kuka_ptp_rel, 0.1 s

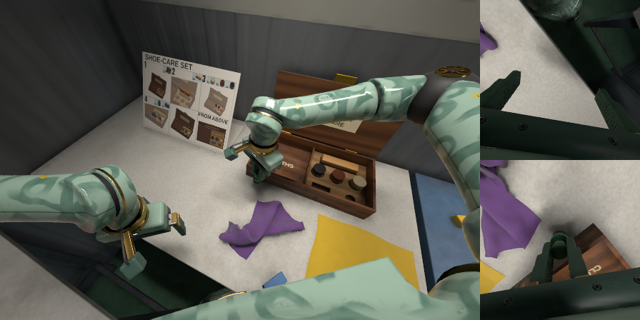R joints 94 36 -103 112 -126 93 -63, 423 -132 902, -1 0 -100, 92 40 -1, 20. L joints 90 44 -101 141 105 -102 -48, 297 152 915, 1 0 -100, -3 100 0, 110. Torso joints 320. Base. Head -12 52. Camera 147 -16 1348, 60 -13 -79, -21 -98 0

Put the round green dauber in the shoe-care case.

R: GRIP(0.0)
L: PTP_REL {A1 -0.29, A2 -1.91, A3 -0.21, A4 -0.06, A5 -0.15, A6 -0.52, A7 -1.84}
